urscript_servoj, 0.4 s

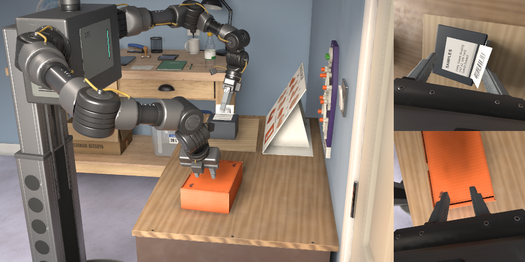R joints 76 41 -92 92 -52 11 49, 540 -167 120, 1 57 -82, 100 2 2, 40. L joints 92 60 -115 84 -69 25 -63, 457 452 122, -18 -33 -93, -7 94 -32, 85. Torso joints 821. Base. Camera 902 -1485 785, -26 90 -36, 96 27 -2
servoj([1.3185, 0.7150, -1.6086, 1.6138, -0.9016, 0.1931, 0.8541]) # right
rq_move(163) # right
servoj([1.6053, 1.0418, -2.0033, 1.4655, -1.2004, 0.4449, -1.1068]) # left
rq_move(58) # left
set_torso([0.821])
set_base([0.000, 0.000, 0.0000])

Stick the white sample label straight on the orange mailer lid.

servoj([1.6016, 1.0434, -2.0092, 1.4463, -1.2004, 0.4521, -1.1279]) # left
rq_move(151) # left
set_base([0.000, 0.000, 0.0001])
